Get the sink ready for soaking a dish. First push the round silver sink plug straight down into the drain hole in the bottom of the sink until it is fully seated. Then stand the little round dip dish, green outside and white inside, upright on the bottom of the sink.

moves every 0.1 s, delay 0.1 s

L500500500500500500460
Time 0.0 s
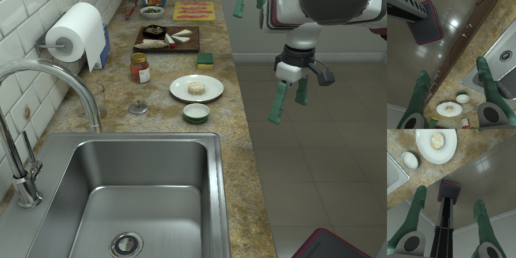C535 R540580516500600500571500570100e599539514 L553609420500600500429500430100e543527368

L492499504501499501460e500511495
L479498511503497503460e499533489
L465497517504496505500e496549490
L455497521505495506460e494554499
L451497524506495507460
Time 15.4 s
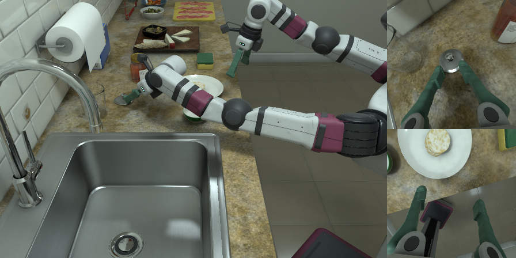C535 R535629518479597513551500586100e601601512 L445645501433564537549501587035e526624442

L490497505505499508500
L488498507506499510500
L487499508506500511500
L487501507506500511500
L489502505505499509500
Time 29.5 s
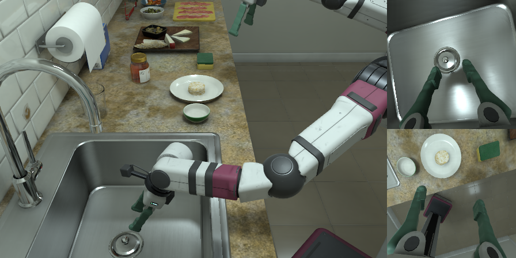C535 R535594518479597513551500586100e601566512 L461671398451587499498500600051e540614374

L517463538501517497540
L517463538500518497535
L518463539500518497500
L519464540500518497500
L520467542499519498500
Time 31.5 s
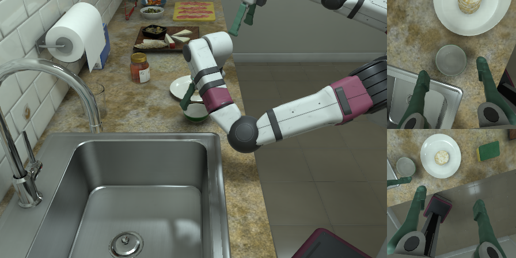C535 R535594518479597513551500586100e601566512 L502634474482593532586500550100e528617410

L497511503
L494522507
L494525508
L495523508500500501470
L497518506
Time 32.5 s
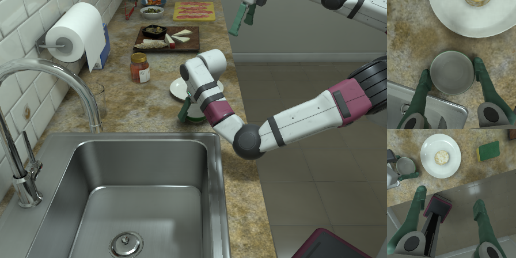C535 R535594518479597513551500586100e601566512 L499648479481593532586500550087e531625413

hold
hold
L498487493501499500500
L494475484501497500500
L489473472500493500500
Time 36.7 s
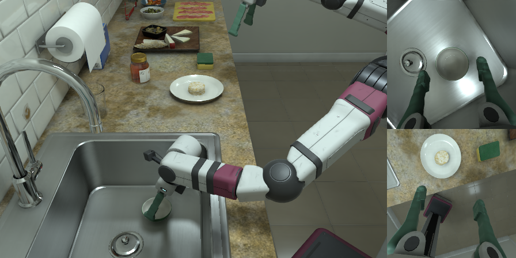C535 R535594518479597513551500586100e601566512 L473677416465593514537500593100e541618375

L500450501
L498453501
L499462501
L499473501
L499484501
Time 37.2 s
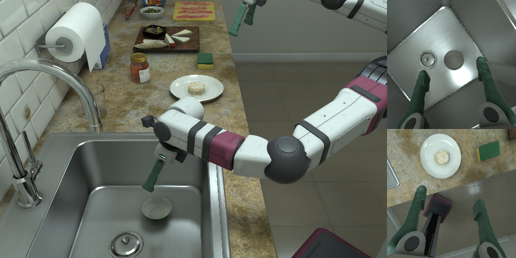C535 R535594518479597513551500586100e601566512 L474651416466593514537500593100e539600370

hold
hold
hold
hold
hold
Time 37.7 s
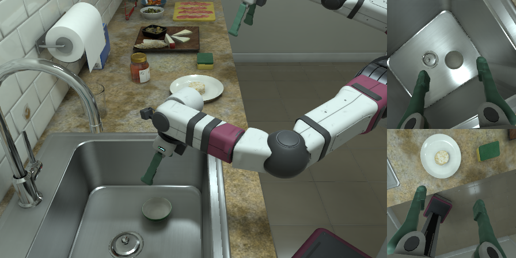C535 R535594518479597513551500586100e601566512 L474647416466593514538500593100e538598370

hold
hold
hold
hold
hold
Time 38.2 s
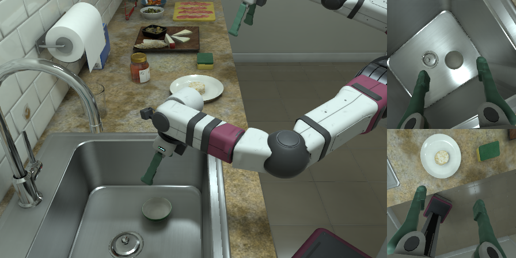C535 R535594518479597513551500586100e601566512 L474647416466593514538500593100e538598370

hold
hold
hold
hold
hold
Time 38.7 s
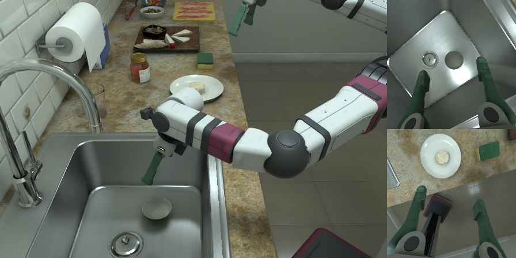C535 R535594518479597513551500586100e601566512 L474647416466593514538500593100e538598370

done
